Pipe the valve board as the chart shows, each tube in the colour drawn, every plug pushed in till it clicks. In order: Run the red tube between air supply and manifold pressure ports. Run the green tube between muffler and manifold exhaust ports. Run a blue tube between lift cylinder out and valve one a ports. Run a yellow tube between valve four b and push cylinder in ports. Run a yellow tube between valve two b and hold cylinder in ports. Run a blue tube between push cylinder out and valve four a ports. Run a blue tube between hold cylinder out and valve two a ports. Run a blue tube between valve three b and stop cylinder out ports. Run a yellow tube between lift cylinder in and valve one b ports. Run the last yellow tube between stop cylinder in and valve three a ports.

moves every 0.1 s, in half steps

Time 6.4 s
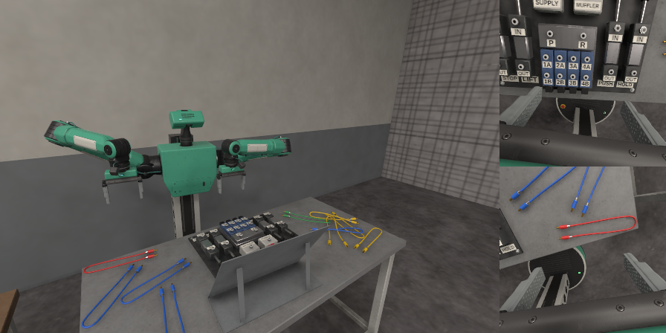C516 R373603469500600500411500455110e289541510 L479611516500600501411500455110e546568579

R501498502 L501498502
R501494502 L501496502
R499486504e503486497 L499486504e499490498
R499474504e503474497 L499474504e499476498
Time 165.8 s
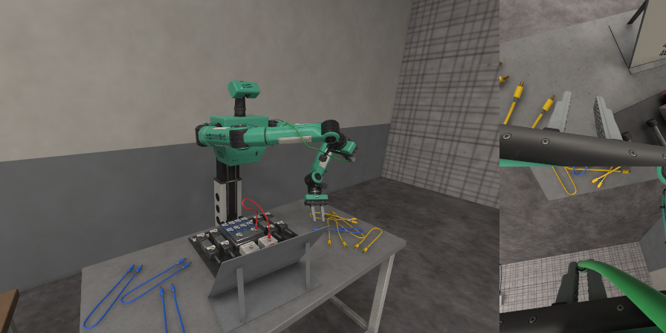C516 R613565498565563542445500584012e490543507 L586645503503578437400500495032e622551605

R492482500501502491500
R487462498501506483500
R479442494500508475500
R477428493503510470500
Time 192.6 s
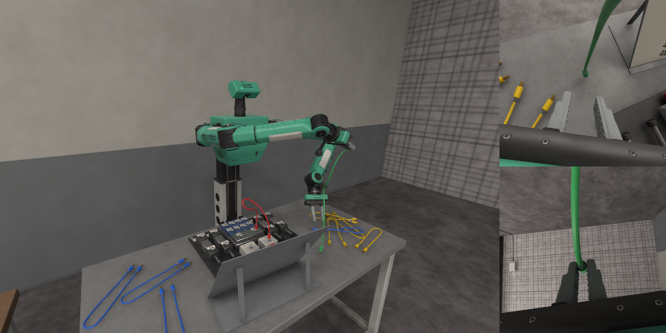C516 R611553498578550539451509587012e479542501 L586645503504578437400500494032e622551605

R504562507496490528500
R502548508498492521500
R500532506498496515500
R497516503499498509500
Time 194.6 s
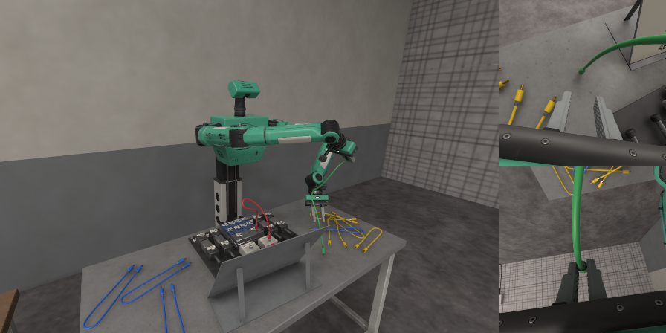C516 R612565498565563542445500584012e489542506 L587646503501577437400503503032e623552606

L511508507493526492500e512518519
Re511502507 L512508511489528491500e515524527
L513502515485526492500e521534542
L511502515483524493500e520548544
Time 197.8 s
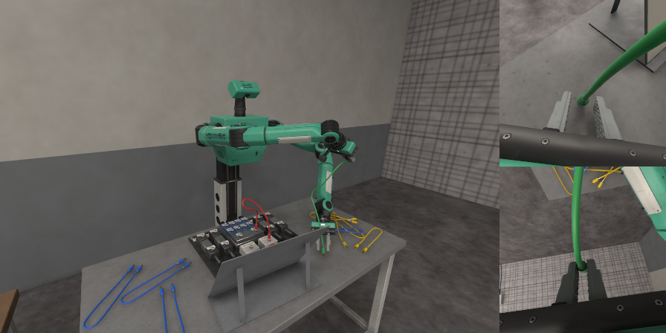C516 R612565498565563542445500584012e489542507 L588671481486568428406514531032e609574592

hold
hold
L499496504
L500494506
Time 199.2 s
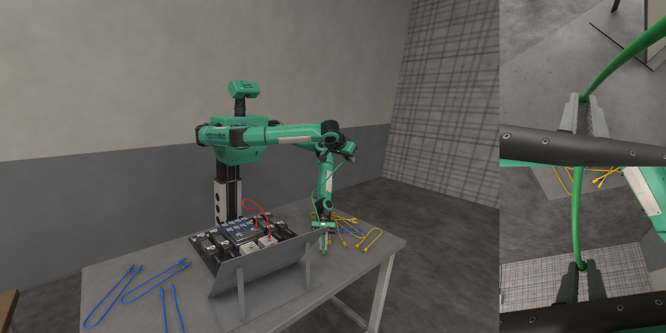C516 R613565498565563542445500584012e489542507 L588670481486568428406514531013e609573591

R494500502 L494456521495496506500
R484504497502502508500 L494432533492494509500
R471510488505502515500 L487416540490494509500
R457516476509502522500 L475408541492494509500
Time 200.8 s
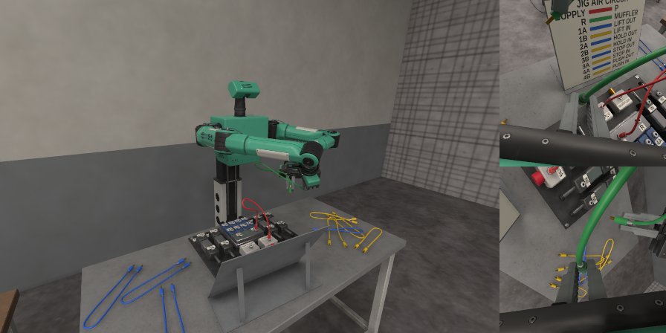C516 R556594476508585552481450584012e472546497 L547605508490561421401498511013e624561609

R402556474494510533500e464506486 L413438523503494503500
R404556475492512534500e465510488 L407450519506494500500
R407558479490512535500 L403466511508492500500
R414554481485512534500 L401500506508492500500
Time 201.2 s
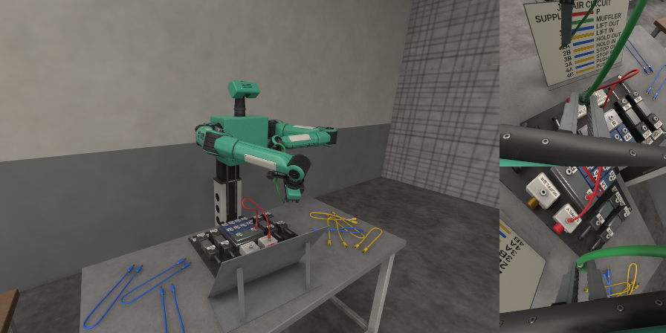C516 R536607470491587548501452588012e462546493 L528594511493564424400496506013e614555594

R422552487485510534500 L406532502508494498500
R428550491484510534500 L418560500510494497500
R434548496484510534500 L430576497508494498500
R440546502483510533500 L437584492508496498500
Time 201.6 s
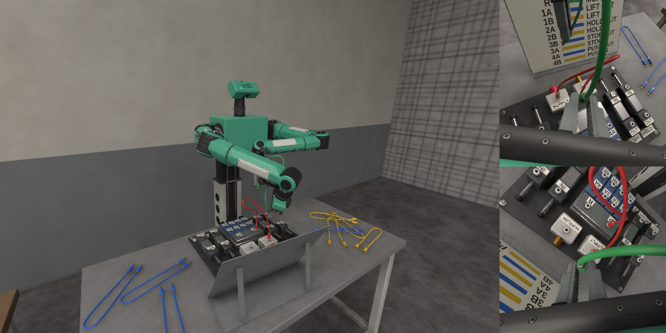C516 R520619467472588539520465592012e458547492 L510606510498569428400498501013e598560579

R444546509483510533500 L440584487508496498500
R451546517482512531500 L442584481510496499500
R456546526482514531500 L445584471510496499500
R460544533482516531500 L451584465510494499500
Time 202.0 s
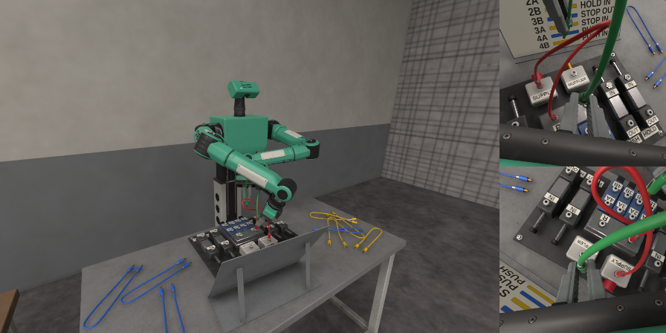C516 R509630470455583532535484592012e456549492 L497625505502575433400500497013e583570570

R465546536482516529500e516514503 L459584463508494500500
R475560529486512521500e525526505 L472586471
R485574519492508513500 L485582486503500501500
R493566513 L495566497
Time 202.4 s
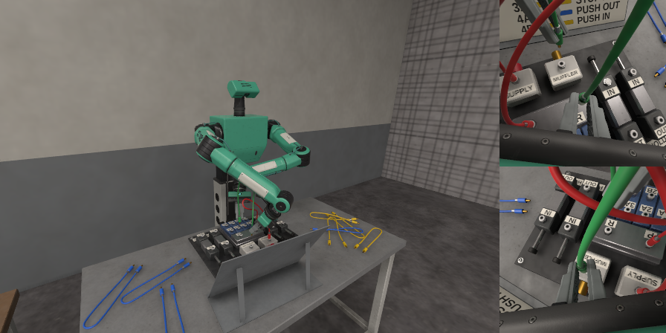C516 R503643475444578529545499589012e459554492 L490643498504577437400501495013e571580568

R498548507 L501546502
R499522503 L501522504
hold
R501496502
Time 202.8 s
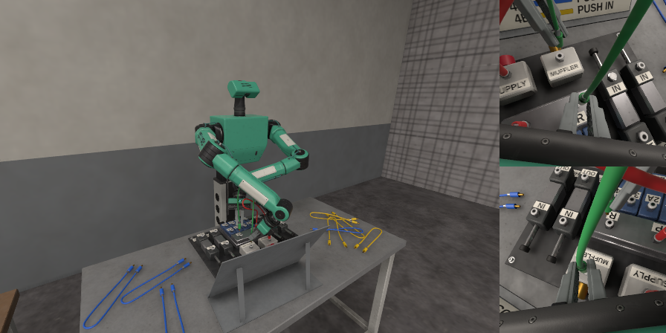C516 R502650476444578529545500589012e460558493 L490650498503578437400500495013e570583568

hold
hold
L501498502
R501498504 L503498501
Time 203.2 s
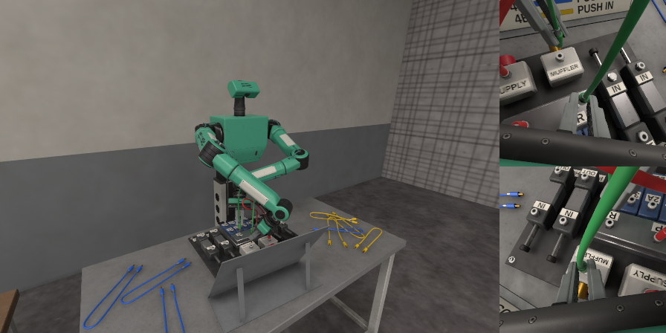C516 R503650476444578529545500589012e461558493 L490650498503578437400500495013e570583568

R504496505 L503498501
hold
hold
hold
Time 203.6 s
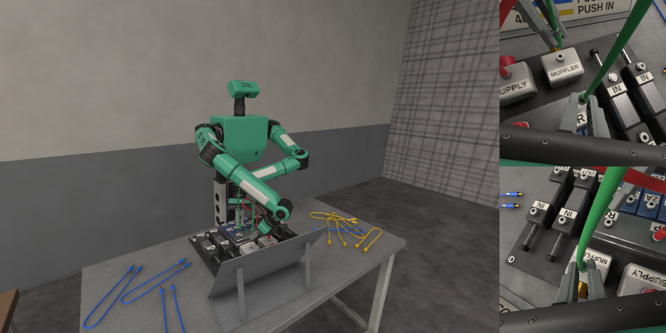C516 R503650476444578528545500589012e461558493 L490650498503578437400500495013e570583569

R497510505 L505512503
R496522508 L509526503e502522508
R496524508 L509528503
R499516504 L506522505
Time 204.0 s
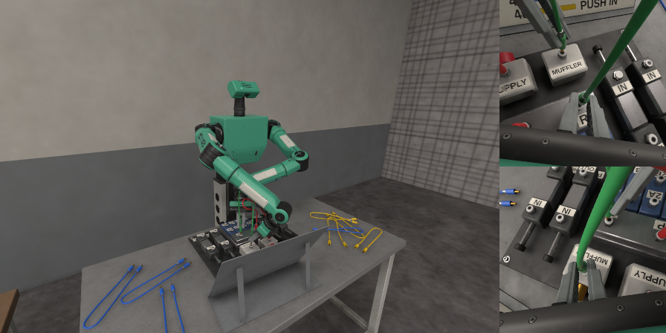C516 R502654476444578529545500589012e461561493 L492655498503578437400500495013e571586570

R501512504 L503518503
R499512504 L501514504
L501516504
R499506503500500500500
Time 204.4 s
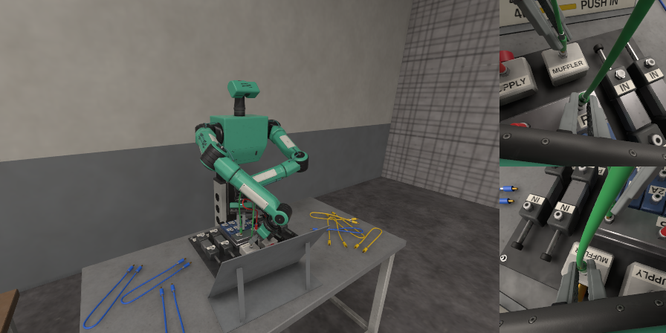C516 R503656476444578528545500589012e462563493 L492656498504576435400500495013e570587570

hold
hold
hold
L501504504
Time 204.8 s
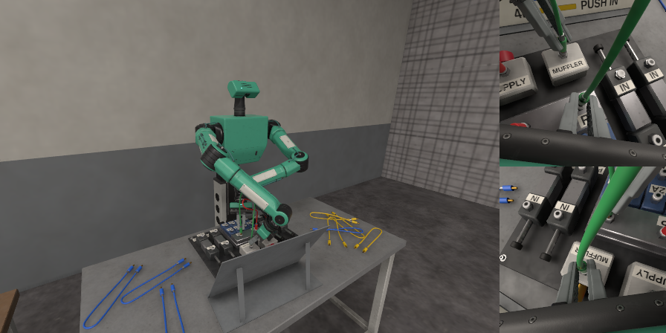C516 R503656476444578528545500589012e462563493 L492656498504576435400500495013e571587570

L501492504
L501482504
L501476502
L499484504
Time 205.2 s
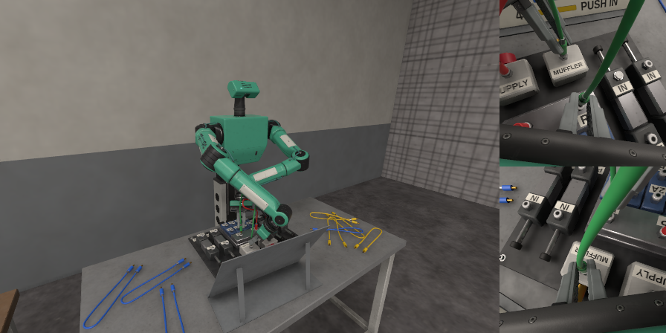C516 R503657476444578528545500589012e462563493 L492653498503578437400500495013e571585569

hold
L501496502
hold
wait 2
L500506506
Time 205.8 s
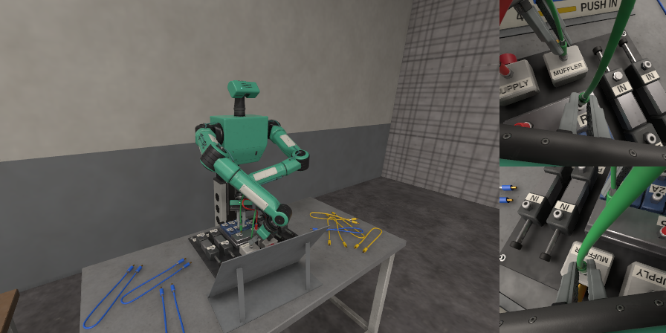C516 R503657476444578528545500589012e462563493 L492652498503578437400500495013e571585569

L500516508
L500518508
L499514504
L499510503
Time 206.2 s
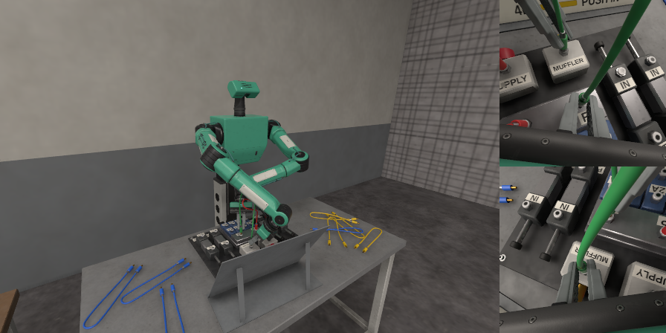C516 R503657476444578528545500589012e462563493 L492656499504578437400500495013e571587570

L501510502
hold
hold
hold
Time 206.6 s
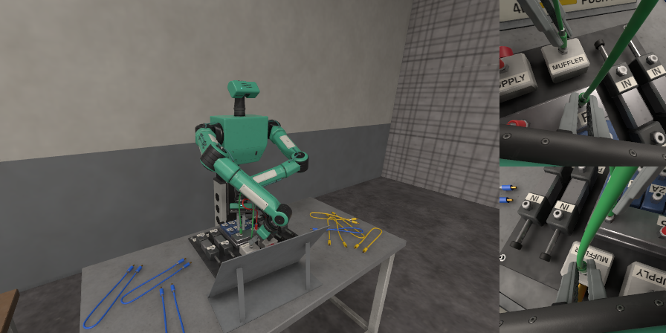C516 R503657476444578528545500589012e462563493 L492657499503577437400500495013e570587570

hold
R499504504 L501506504
R499508504 L501510502
R499514504 L501514502
R499516503 L501518502
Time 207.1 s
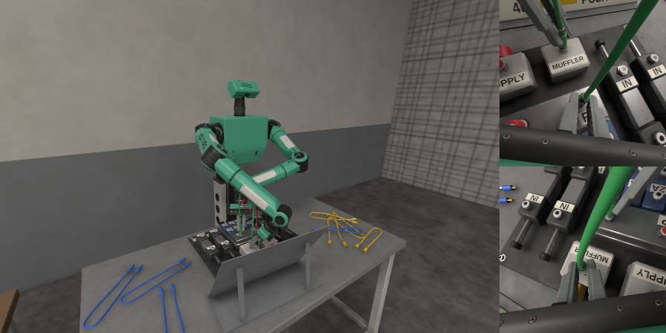C516 R503657476444578528545500589012e463564494 L492658499504577436400500495013e570588570

R499518503 L501520502
R499518503 L501520502
R499514503 L501514502
hold
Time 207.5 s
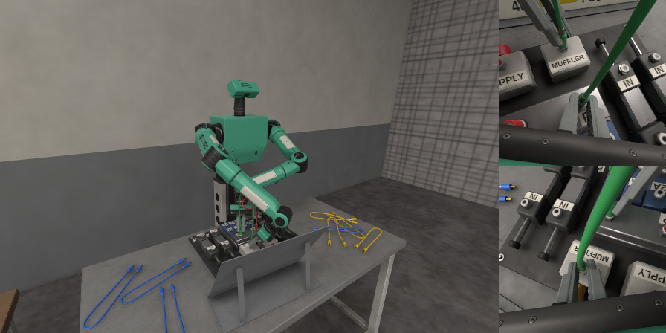C516 R503658476443577528545500589012e463565494 L492659499504577436400500495013e570589570

hold
R499508503 L501508502
R499502503 L501502502
R499500503 L501500502
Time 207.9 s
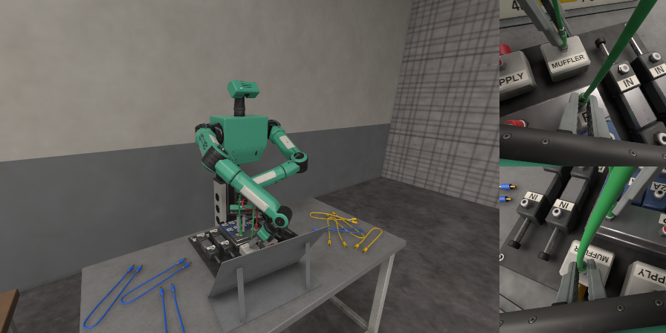C516 R503658476444578528545500589012e463565494 L492659499503577437400500495013e570589570

R499496503 L501496504
hold
R499494504 L501494504
hold
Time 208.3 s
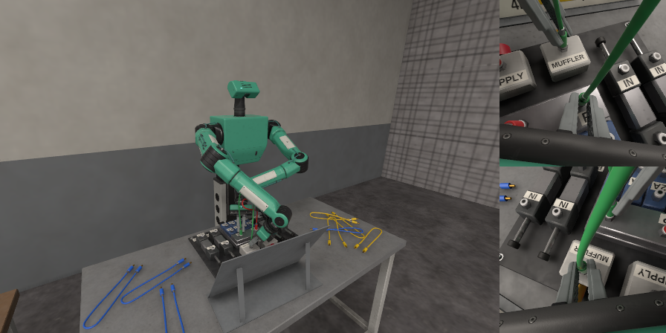C516 R503658476444578528545500589012e462564493 L492659499503578437400500495013e570588570

hold
R499494504501500502516 L501494504500498500515
hold
hold
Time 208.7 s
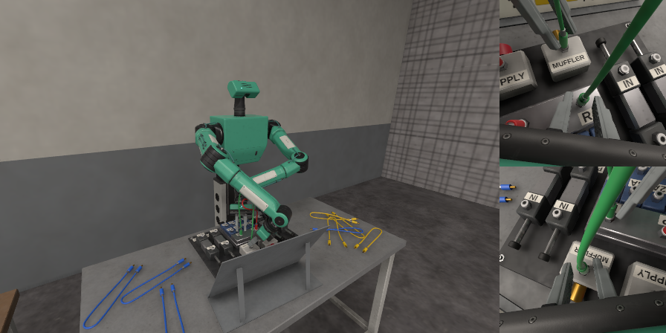C516 R502657477444578528545500589028e462564493 L492658499504578438400500494028e570588570

hold
R503498501 L499492509
R504494499 L498476521
R506490500 L499452532e520486502
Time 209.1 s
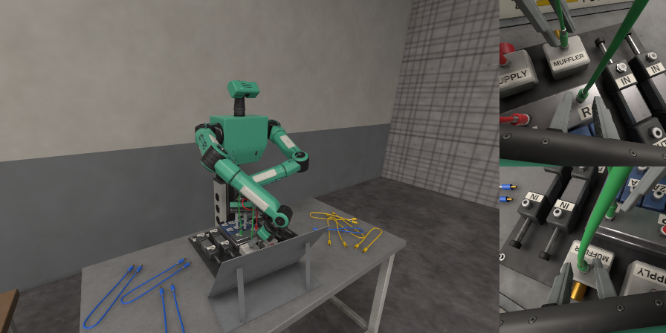C516 R503657476444578529545500589028e463564494 L492655502504578438400500494028e571587570

R507486502 L499428536
R508486500 L499412530
R510484497 L499400517
R511484496 L510404512503498501500
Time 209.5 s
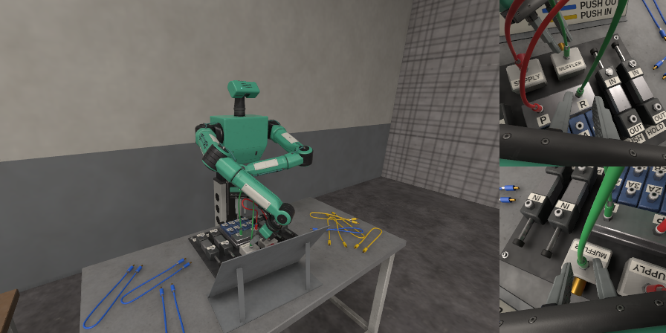C516 R505654475444578529545500589028e464563494 L491636507503578438400500494028e575578569

R511482496 L527418519509494503500
R512478498 L548450533518488509500e548480519
R514474498 L564488545524484511500e560504531
R514472498 L573514553528482514500e563522541
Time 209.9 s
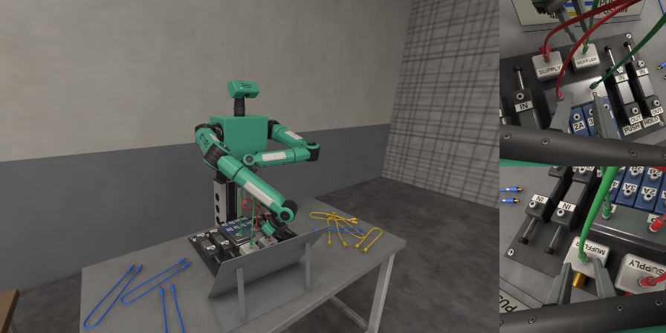C516 R508650474444578529545500589028e465561494 L502628514503586450401494484028e585573572

R510470499 L574522555528480514500
R506466498 L573522553528480514500
R501466502 L573522553528480514500
R501466502 L573522553528480516500
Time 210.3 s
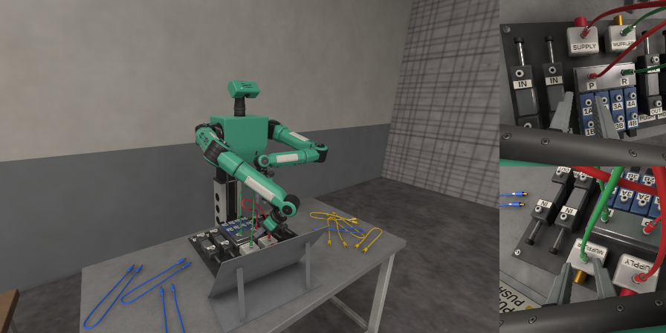C516 R509643473444578528545500589028e465558494 L518633525499595468406488468028e599577583

R501466502 L571520553528480516500
R499466503497498499500 L571520553526480515500
R499466503497496497500 L571520553526478515500
R496466501498494494500e495474497 L571518551526478515500
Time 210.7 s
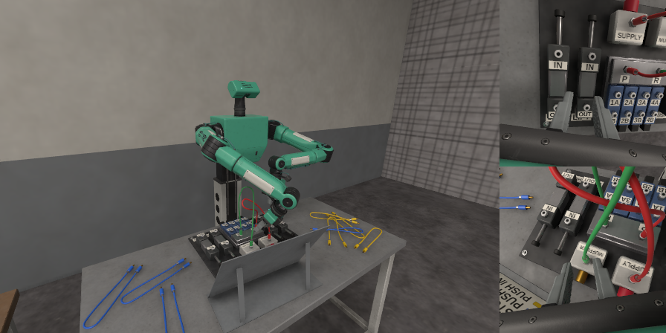C516 R509636473445579526543500590028e463552493 L534638536490599487414485451028e612580597

R493470498500494494500 L570516543524478518500
R492472494501496491500 L569518533524478518500
R489478493503498491500 L570518524524478518500
R487480492503498489500 L569514512522478518500
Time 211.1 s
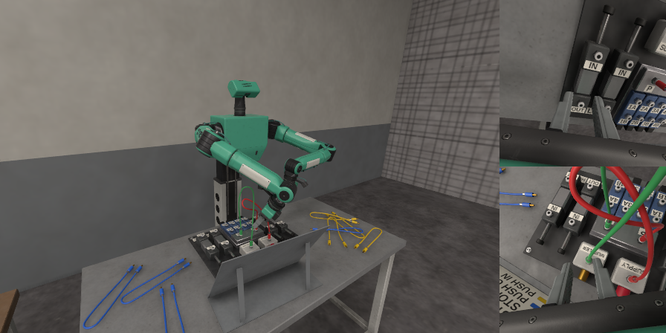C516 R507631472449582526540496591028e458547492 L549641542478598502426484435028e621583610

R487484493503498489500 L566514502522478518500
R487482493505500488500 L566514496521478519500
R487480493505500490500 L566514490521478519500
R487482492503498491500 L567512487521478521500
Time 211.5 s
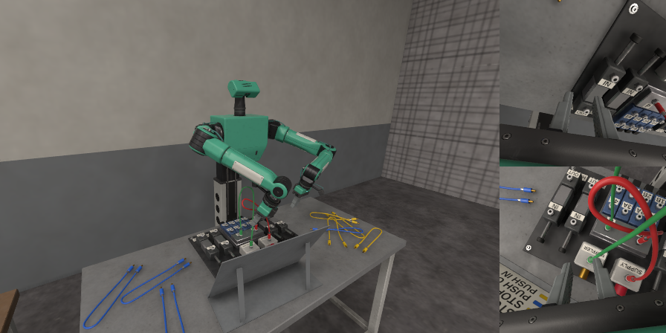C516 R505627470456585528539490592028e451545491 L563644541463592512440486421028e624585618

R489484491503498491500 L565512488521478521500
R489484493503498491500 L565510486519478521500
R490484495501498491500 L565510486519478521500
R490484495501500491500 L565512486519478521500
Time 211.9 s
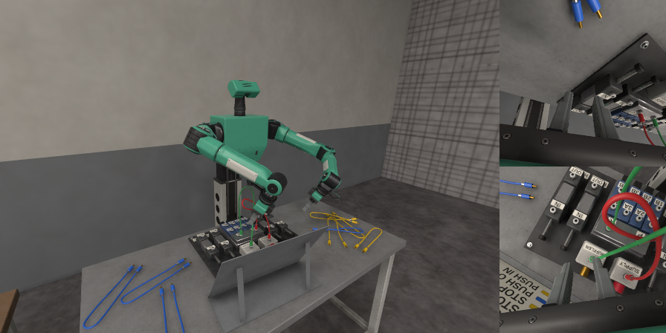C516 R503624468461588528537486592028e446543490 L578647537445582517457490410028e623587619

R491486497502500493500 L562512485517478522500
R491488497502500493500 L562510485518478524500
R493488498503498495500 L565510486518478524500
R493490498503498495500 L555520487517482520500
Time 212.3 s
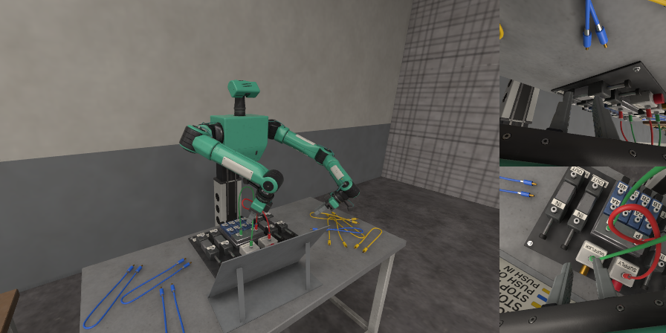C516 R501622466465589530535483592028e441542490 L592650534429568517473497404028e620591616

R495492497501500496500 L539538490513486515500
R495492497501500496500 L517548495507490510500
R494492500 L501546502503496503500
L493532504
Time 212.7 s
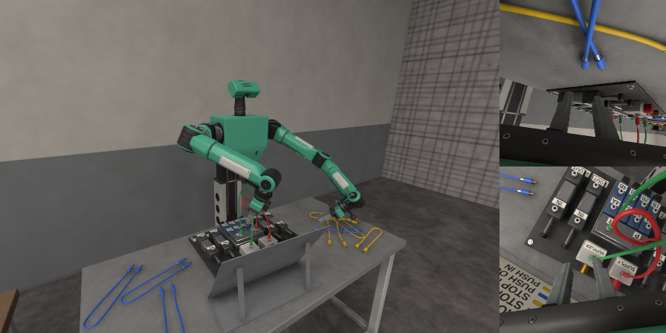C516 R500621466468590530535481592028e439542490 L595659533424562517479500402028e614595610

L495512504
hold
hold
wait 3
R496498501 L497498503
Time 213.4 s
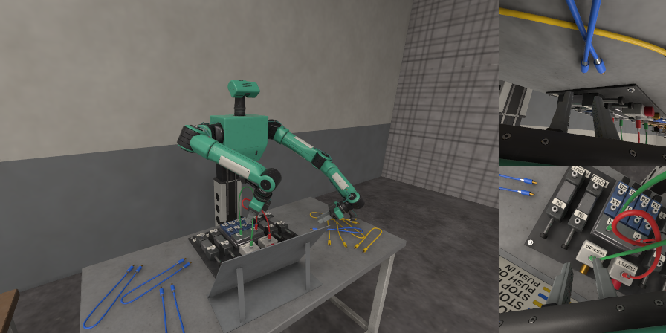C516 R500621466468590530535482592028e439542490 L595660533424563517479500402028e614596610

hold
hold
hold
L493502504498498494510
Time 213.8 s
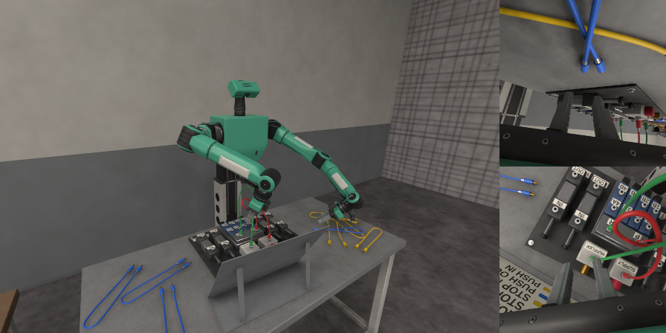C516 R500621465468590530535482592028e439542490 L595660533424563517479500402028e614596610

L487508506498498486500
L482512510497496478500
L478514509494496473500
L476518510492494469500
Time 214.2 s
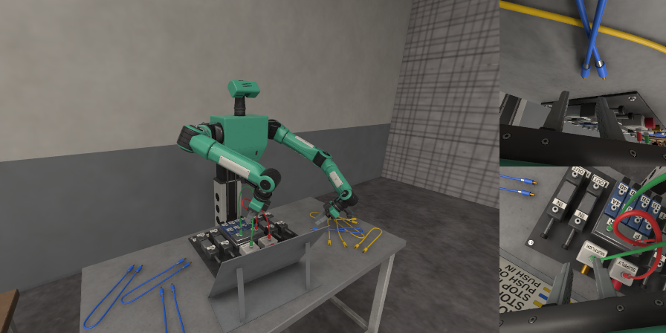C516 R500621466467590530535482592028e439542490 L592663534434574513481501402038e618595616

L473520508494494466500
L475518508494496468500
L477516507493496471500
L483518505495496476500
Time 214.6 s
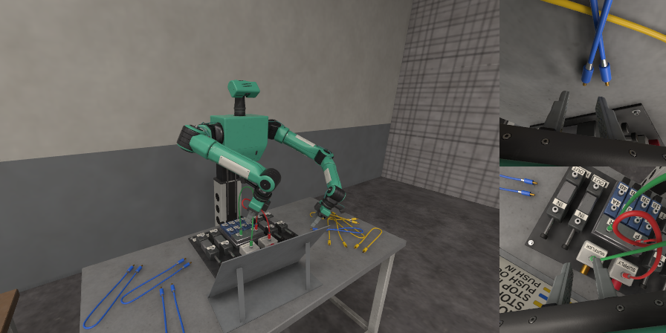C516 R500621465468590530535482592028e439542490 L586668535453588508485500401038e621593620

L487522506497496484500
L493528504498498492500
L497528503
L501518502
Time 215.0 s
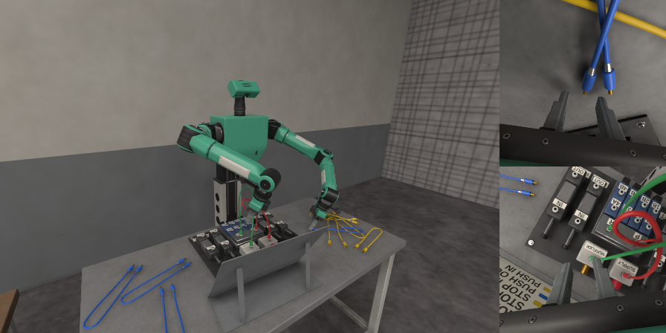C516 R500621465468590530535482592028e439542490 L585674536460591505486500401038e621595621

hold
hold
hold
L499498503500500500462
hold
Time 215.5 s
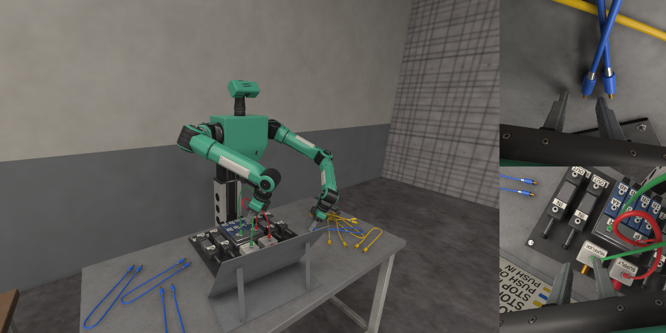C516 R500621466468590530535482592028e439542490 L585675536460591505486500401034e620595621

hold
hold
hold
hold
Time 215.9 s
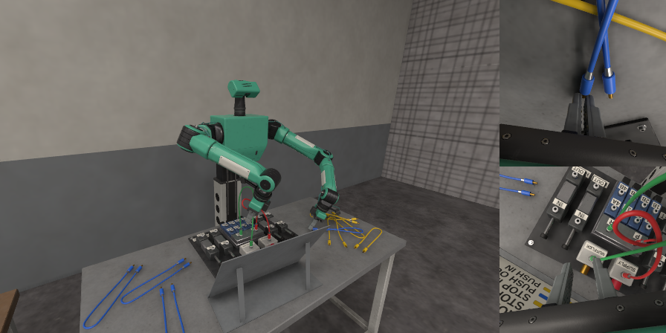C516 R500621465468590530535482592028e439542490 L585675536460591505486500401005e620595620

hold
hold
hold
L498484515
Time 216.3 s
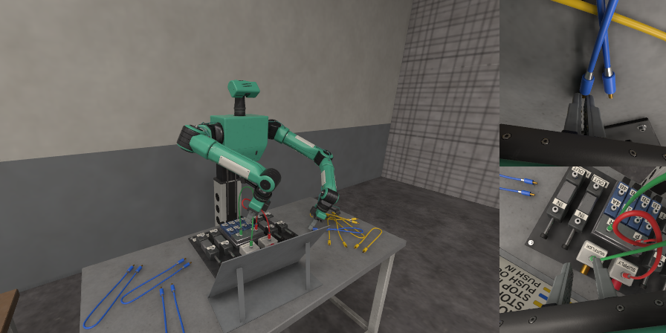C516 R500621465468590530535482592028e439542490 L585674536460591505486500401005e620595620

L501472529
L502480541
L500496546
L499512538
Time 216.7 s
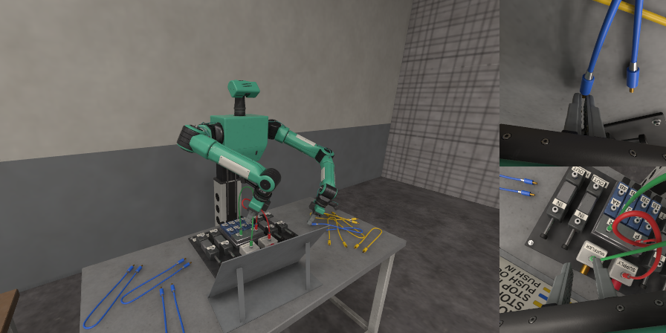C516 R500621466468590530535482592028e439542490 L585672544460592505486499401005e624593628

L500520525
L500514513
hold
L498498501
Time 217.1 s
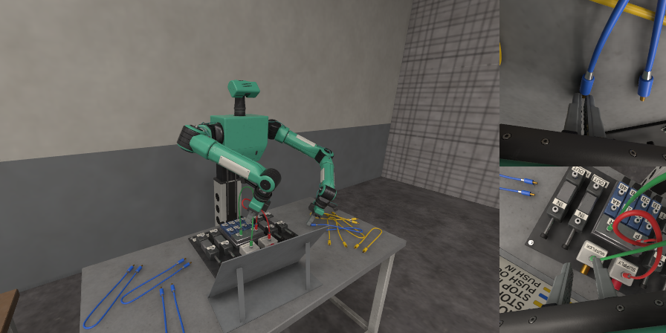C516 R500621465467590530535482592028e439542490 L585674546460591505486500401005e625594630

hold
hold
hold
L501498502500500500523
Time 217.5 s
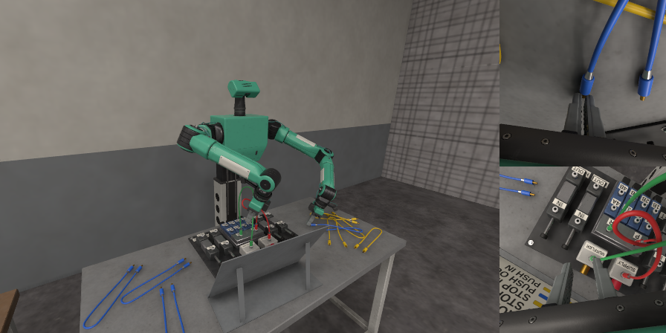C516 R500621466467590530535482592028e439542490 L585674546460591505486500401005e625594630

hold
hold
hold
L499488503
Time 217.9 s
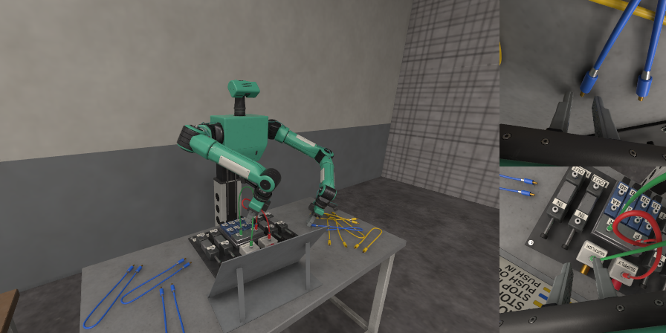C516 R500621466467590530535482592028e439542490 L585674546460591506486500401028e625594630

L499470503
L502458499501500504500
L508454500502500512500
L515462500503500522500
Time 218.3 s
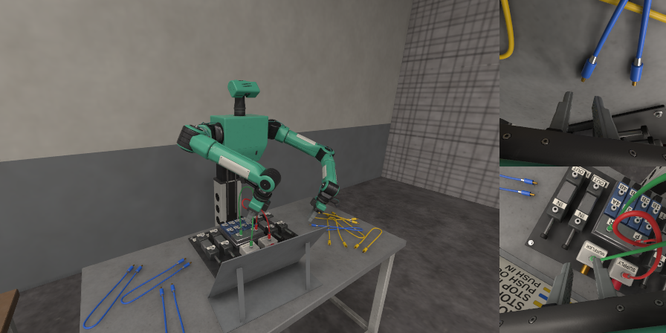C516 R500621466468590530535482592028e439542490 L586666546454589506486500401028e626591631

L520474498505500530500
L522484497506502532500
L522486497506502532500
L520486496504500532500
